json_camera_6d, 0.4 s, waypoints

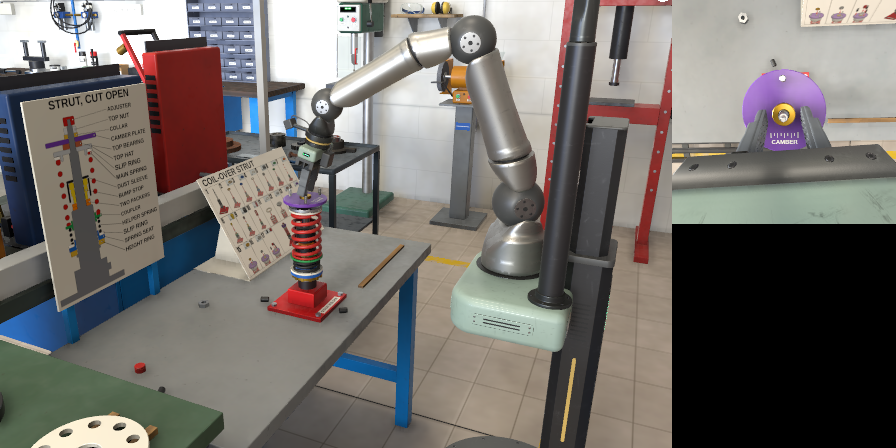R -76 -90 1538, -25 87 43, 38 -32 87, 40. Base. Camera 1483, -1 -94 -34
{"arm": {"position": [-0.076, -0.090, 1.538], "rotation": [-0.892, -0.377, 0.250, 0.379, -0.319, 0.869], "gripper": 0.040}, "base": [0.000, 0.000, 0.000]}

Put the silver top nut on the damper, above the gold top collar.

{"arm": {"position": [-0.054, -0.126, 1.515], "rotation": [-0.892, -0.376, 0.250, 0.378, -0.319, 0.869], "gripper": 0.040}, "base": [0.000, 0.000, 0.000]}
